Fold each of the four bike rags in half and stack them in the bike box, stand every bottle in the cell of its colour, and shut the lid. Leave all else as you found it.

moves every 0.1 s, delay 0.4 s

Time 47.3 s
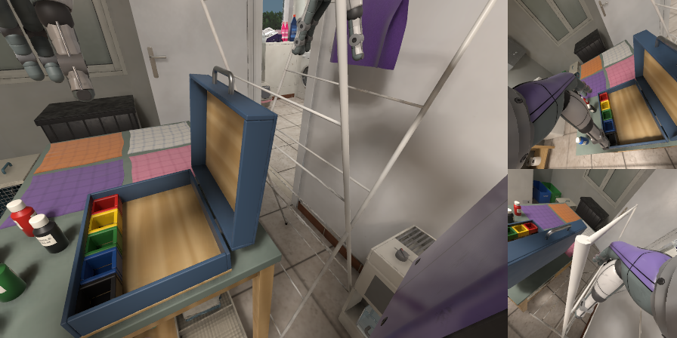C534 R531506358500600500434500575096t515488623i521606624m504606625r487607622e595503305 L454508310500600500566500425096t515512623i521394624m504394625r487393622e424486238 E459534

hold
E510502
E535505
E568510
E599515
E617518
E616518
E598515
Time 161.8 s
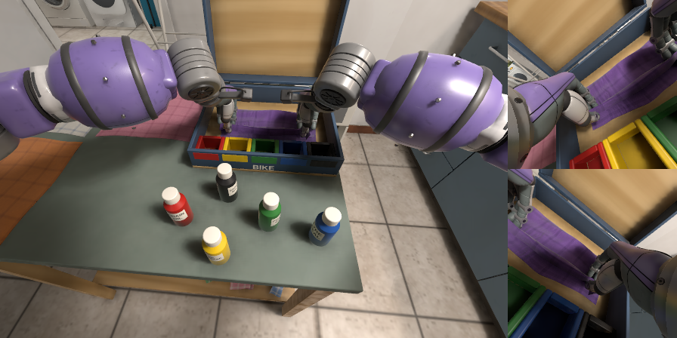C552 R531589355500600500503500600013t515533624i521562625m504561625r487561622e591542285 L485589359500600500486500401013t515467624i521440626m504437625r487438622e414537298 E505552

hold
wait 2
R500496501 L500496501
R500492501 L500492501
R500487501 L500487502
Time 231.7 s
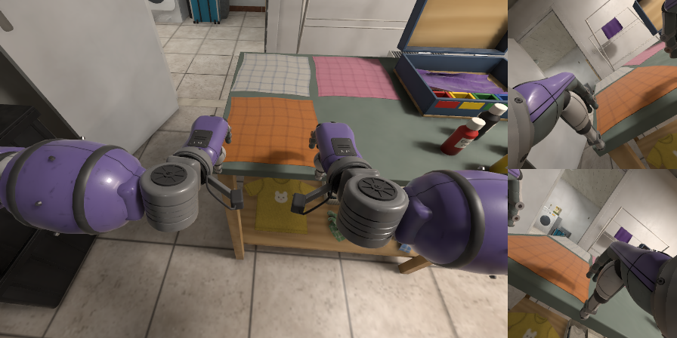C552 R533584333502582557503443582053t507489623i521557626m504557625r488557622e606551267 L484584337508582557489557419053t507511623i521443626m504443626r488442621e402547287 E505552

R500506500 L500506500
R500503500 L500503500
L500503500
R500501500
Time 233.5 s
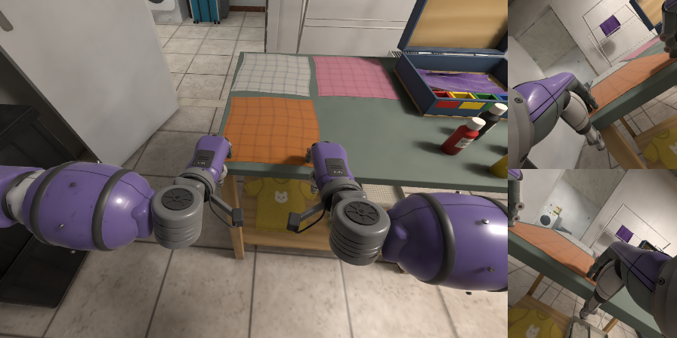C552 R533594330502582558503442582054t507489623i521558626m504558626r488557622e605556265 L484594334508582557489557419053t507511623i521443626m504442626r488442621e403552285 E505552

R500498501 L500498501
R500496503 L500497504
R500496508 L501497508
R501499512 L501499511
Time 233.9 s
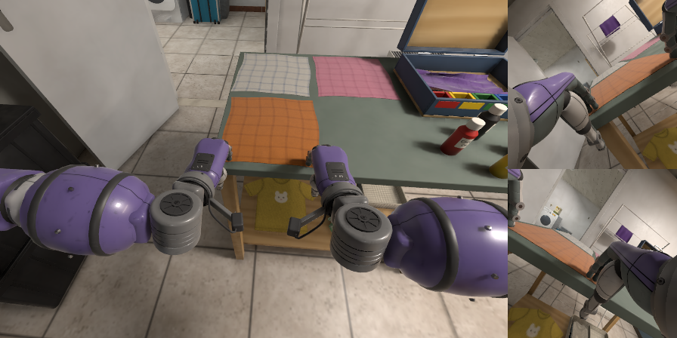C552 R533594329502582558503442582054t507489623i521558626m504559626r488557622e605556264 L484594333508582557489557419053t507511623i521443626m504442625r488442621e403553285 E505552

R501501509 L501501509
R500503504 L500503505
hold
R500502500 L500502500
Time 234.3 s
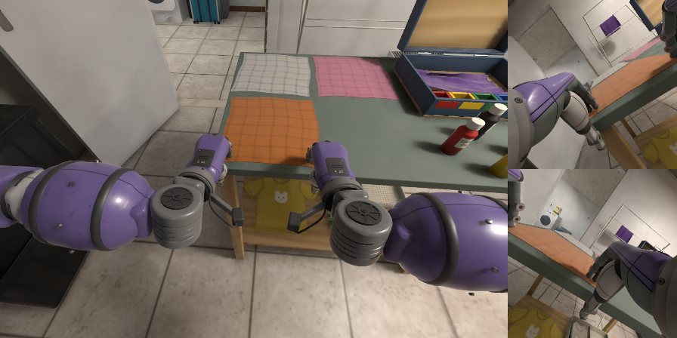C552 R533593331502582558503442582053t507489623i521557626m504557625r488557622e605556265 L484593335508582556489557419053t507511623i521443626m504443625r488442621e403552285 E505552

R500502500
L500502500
R500502500
hold
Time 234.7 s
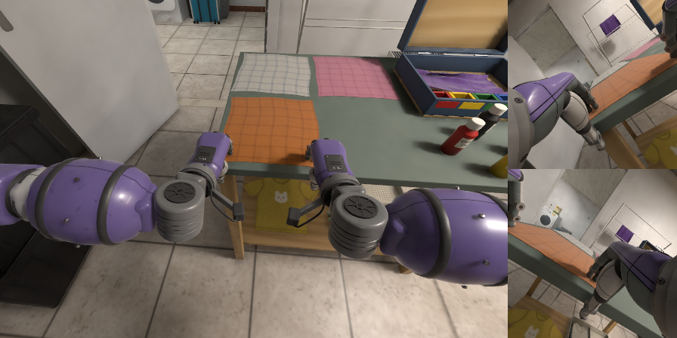C552 R533594333502582558503442582053t507489623i521557626m504557625r488557622e604556266 L484594337508582557489557419053t507511623i521443626m504443625r488442621e403552286 E505552

L500501500500500500500
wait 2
L500501499e501498502
R500501499 L500501498
R500501498 L500501498i500501499
R500501497 L500501497
R500501497 L500501497
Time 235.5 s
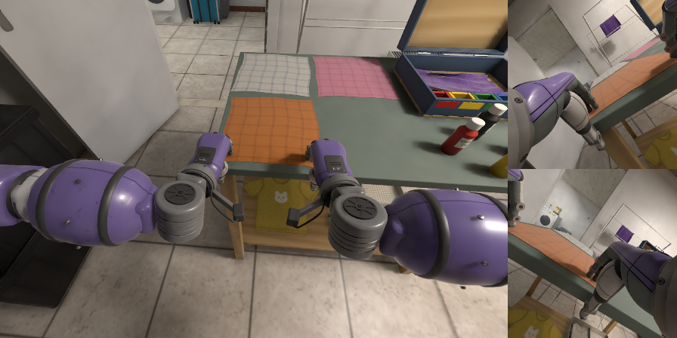C552 R533594333502582558503442582053t507489623i521557626m504557625r488557622e604556266 L484594337508582557489558419053t507511623i521442626m504442625r488442621e403553286 E505552

R500501497 L500501498
L500501498
R500501498 L500501497
R500501497 L499500497
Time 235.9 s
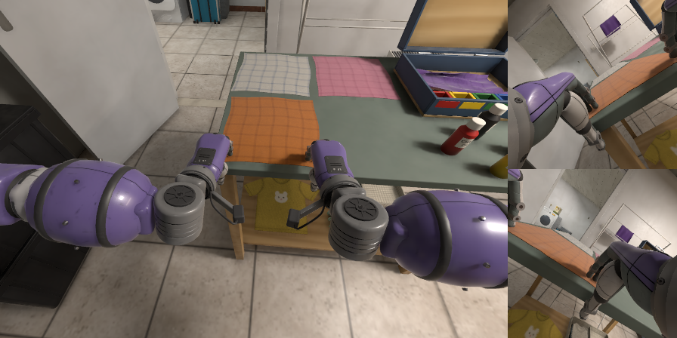C552 R533594332502582558503442582054t507489623i521558626m504559626r488557622e604556265 L484594336508582557489558419054t507511623i521442626m504441626r488442621e403552286 E505552

R500501497 L499500497
hold
Li500501500
hold
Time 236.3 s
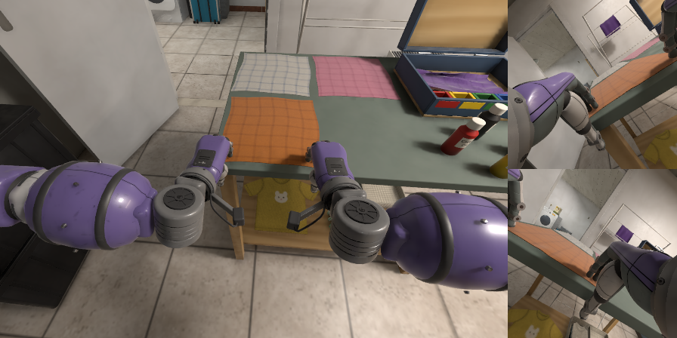C552 R533594331502582558503442582055t507489623i521559626m504560626r488557622e604556265 L484594335508582557489558419055t507511623i521442626m504440626r488442621e403552286 E505552

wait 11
R500497501 L500497501
R500494502e500494504 L501494502
R500494505 L501495506
R500498507 L501498508
R500500505 L500501505
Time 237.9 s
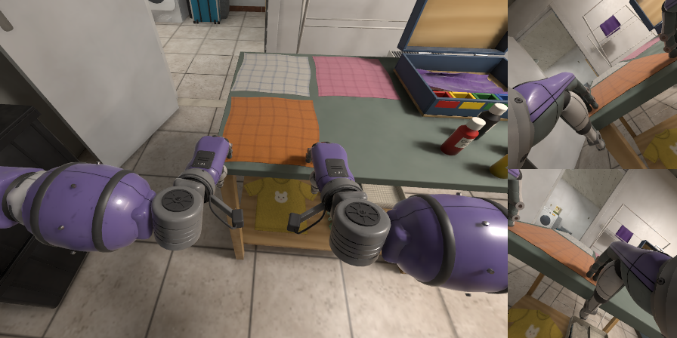C552 R533594331502582558503442582055t507489623i521559626m504560626r488557622e605557265 L484594334508582557489557419054t507511623i521442626m504441626r488442621e403552285 E505552

R500501502 L500502502
R500502500 L500502500
R500502500 L500502499
R500502497 L499502497
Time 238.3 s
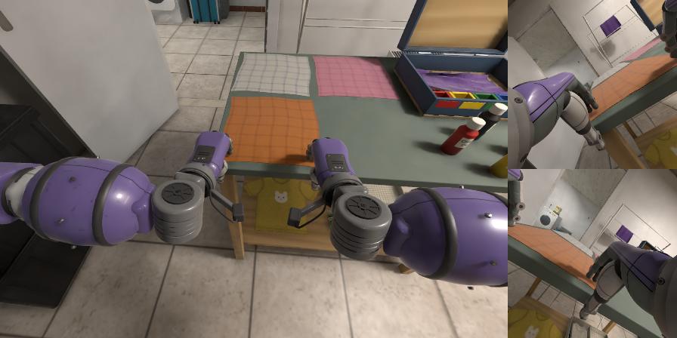C552 R533593332502582557503443582053t507489623i521557626m504557625r488557622e605555266 L484592337508582557489557419053t507511623i521443625m504443625r488442621e403551286 E505552

R500501495 L499501495
R500500493 L499500493
R499500493 L500500494
L500500496
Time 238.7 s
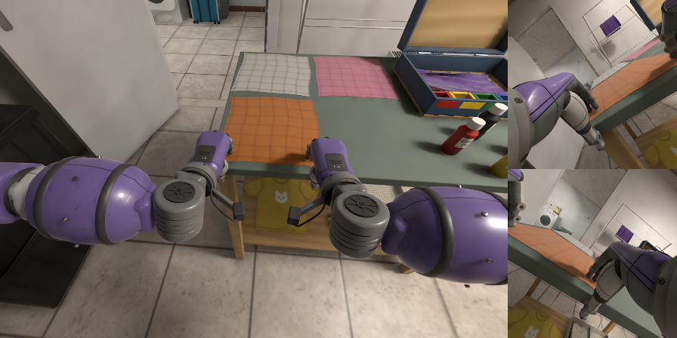C552 R533593333502582558503442582053t507489623i521557626m504557625r488557622e604555266 L484593337508582557489557419053t507511623i521443625m504443625r488442621e403552286 E505552

R500500499
hold
hold
R500499503 L500498503e501495503
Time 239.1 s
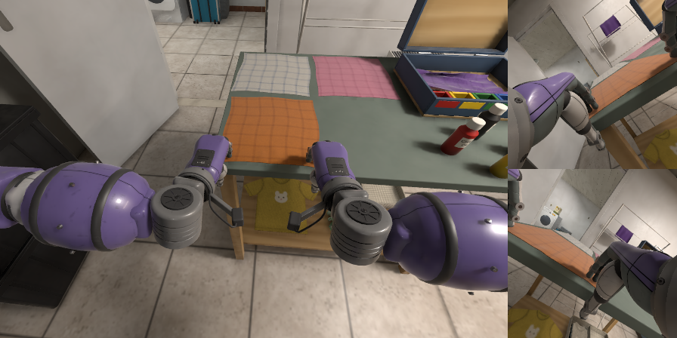C552 R533593330502582558503442582053t507489623i521557626m504557625r488557622e605556265 L484593334508582557489557419053t507511623i521443625m504443625r488442621e403553285 E505552

R501498506 L501497506
R501498507 L501498507
R500500506 L501500506
R500501504 L500501504
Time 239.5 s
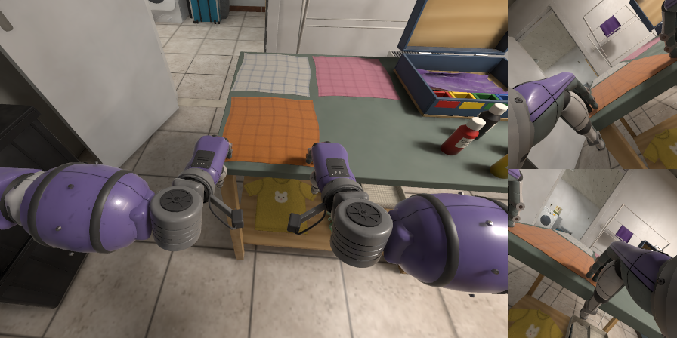C552 R533593330502582558503442582053t507489623i521557626m504557625r488557622e605556265 L484593334508582557489557419053t507511623i521443625m504443625r488442621e402553285 E505552

R500502502 L500502502
hold
R500502499 L500502500
R500501498 L500502498
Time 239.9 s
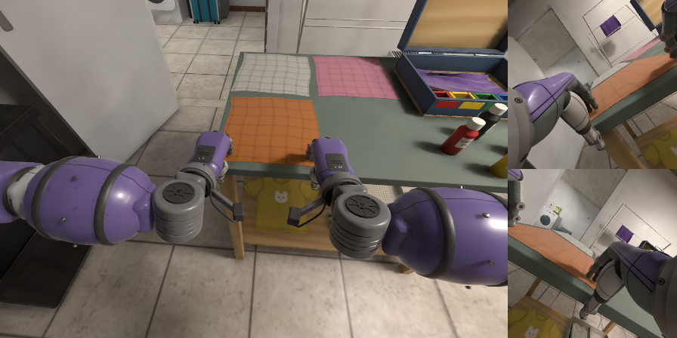C552 R533593333502582557503443582053t507489623i521557626m504557625r488557622e604555266 L484593337508582557489557419053t507511623i521443625m504443625r488442621e403551286 E505552

R500501497 L500501497
R500500497 L500500496
R500500496 L499500497
R499500496 L499500497
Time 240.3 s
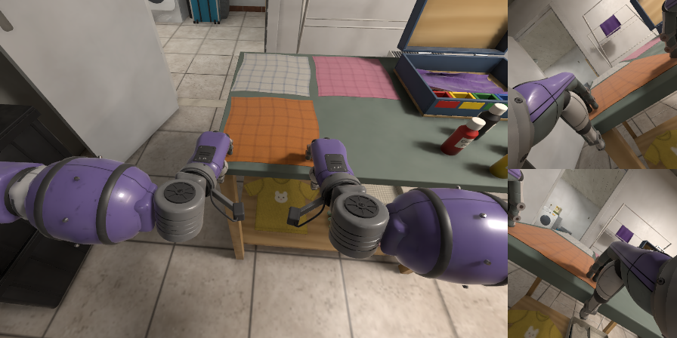C552 R533594333502582558503442582053t507489623i521557626m504557625r488557622e604556265 L484594337508582557489557419053t507511623i521443625m504443625r488442621e403551286 E505552

R499500497 L500500496
R499500497 L500500496
R500500497 L500500497
R500500498
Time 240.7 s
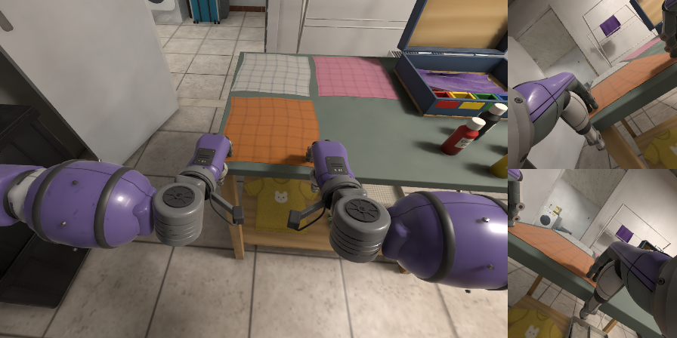C552 R533594331502582558503442582053t507489623i521557626m504557625r488557622e605556265 L484594336508582557489557419053t507511623i521443625m504443625r488442621e403552286 E505552

hold
L500500500
hold
Rt504513503i500513501m500515501r499516501 Lt504487503i500486501m500486501r499485501
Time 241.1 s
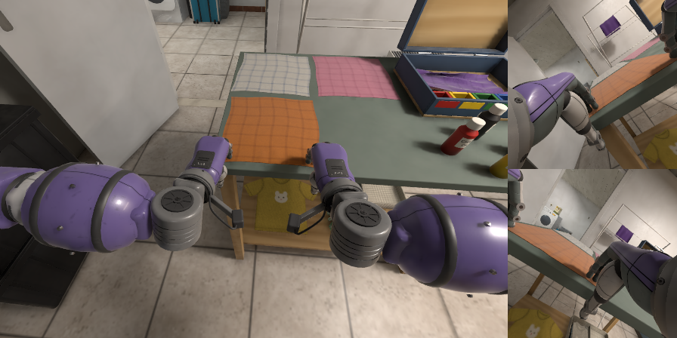C552 R533594330502582558503442582053t507489623i521557626m504557625r488557622e605557265 L484594334508582557489557419053t507511623i521443625m504443625r488442621e403552285 E505552

R500498500t507516502i500525500m500527500r500529500 L500498500t507484502i500474500m500473500r500471500
R500497500t507515501m500524500 L500496500t507485501r500474500
R500497499i500518498m500514499 L500497499i500483499m500484499
R500499499i500509499m500507499r500506499 Lm500493499r500495499
R500500499e500497502 L500501499i500496500m500497500r500498500
R500501498 L500501498
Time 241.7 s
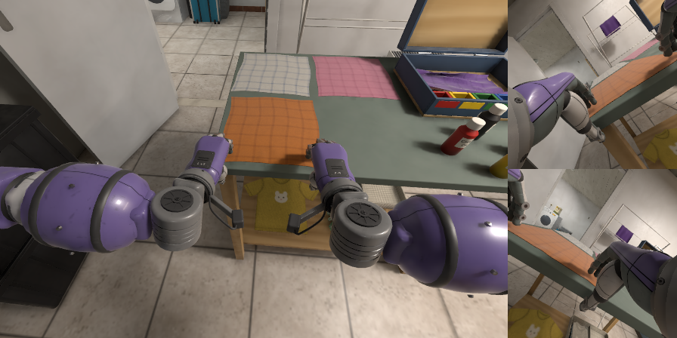C552 R533593330502582558503442582058t512502625i521574627m504576626r487577623e605557265 L484593334508582557489557419058t512498625i521425626m504424626r487422622e403552285 E505552

R500501498m500501500 L499501498
R500501498
R500501498 L500501498
hold
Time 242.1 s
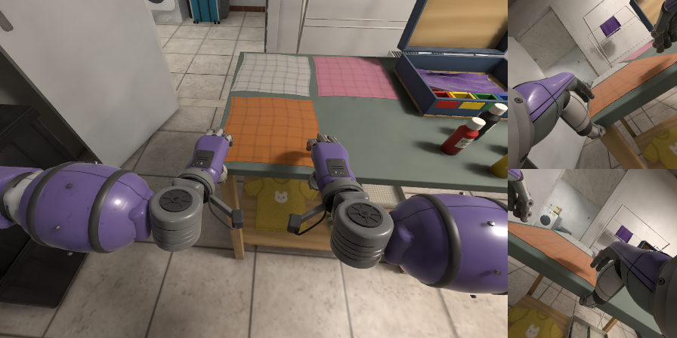C552 R533593329502582558503442582065t515507624i521587625m504586625r488587621e605556265 L484593334508582557489557419065t515493624i521414625m504413625r487413622e402552285 E505552

R500500499 L500500498
R500500498
L499501498
R500501498
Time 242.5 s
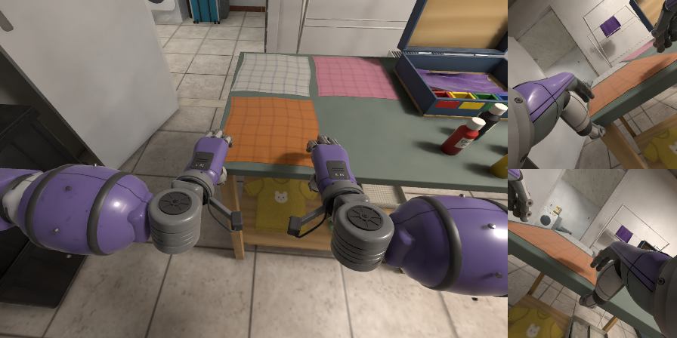C552 R533593329502582558503442582065t515506624i521587625m504587625r488587621e605556265 L483593333508582557489557419065t515494624i521413626m504413625r487413622e402553285 E505552

L500501499
R500501499 L500500499
R501501499 L500500498
R500501498 L500501498
